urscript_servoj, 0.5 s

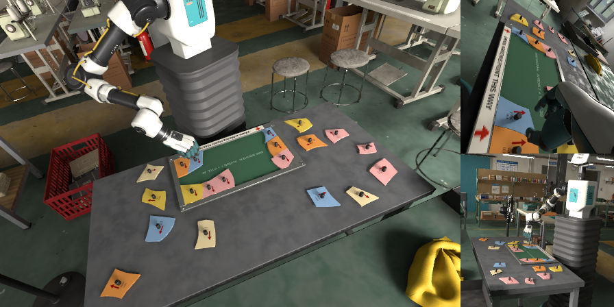R joints -37 52 127 55 -43 -24, 263 -284 68, 0 3 -100, 70 71 2, 19, tips 15 23 124, 15 71 126, 6 43 72, -10 41 64, -21 39 58. Torso joints 445. Base. Camera 914 -512 737, -58 37 -72, 64 76 -13
servoj([-0.6544, 0.9073, 2.2193, 0.9618, -0.7561, -0.4211])
rq_move(205)
set_thumb([0.015, 0.023, 0.124])
set_index([0.015, 0.071, 0.126])
set_middle([0.006, 0.043, 0.072])
set_ring([-0.010, 0.041, 0.064])
set_little([-0.021, 0.039, 0.058])
set_torso([0.445])
set_base([0.000, 0.000, 0.0000])

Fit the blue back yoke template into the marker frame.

servoj([-0.4635, 1.1090, 1.9045, 1.3990, -0.7103, -0.6698])
set_thumb([0.015, 0.024, 0.124])
set_middle([0.006, 0.043, 0.073])
set_ring([-0.010, 0.040, 0.066])
set_little([-0.021, 0.039, 0.059])
set_base([0.000, 0.000, -0.0002])
